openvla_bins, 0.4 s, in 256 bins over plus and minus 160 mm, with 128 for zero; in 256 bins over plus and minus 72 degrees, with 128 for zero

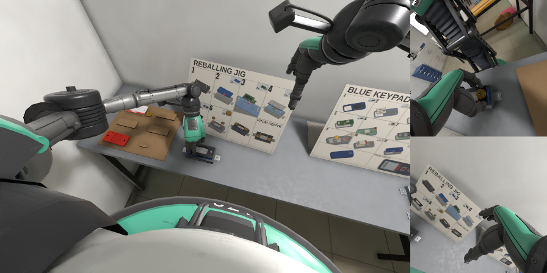R 203 -118 398, 0 53 85, 25 -82 51, 96, tips 15 -12 123, 21 106 124, 4 106 125, -13 107 122, -28 104 102. L -57 34 699, -1 53 85, -12 -84 52, 33, tips 14 -23 124, 24 -71 125, 6 -71 125, -10 -42 59, -22 -40 54. Base. Camera 666, 0 -53 -85

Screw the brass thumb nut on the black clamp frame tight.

128 128 128 128 128 128 255 128 128 128 128 128 128 128 128 128 128 128 128 128 128 128 127 129 128 129 83 56 89 128 128 128 128 128 128 128 128 128 128 128 131 128 128 130 128 128 128
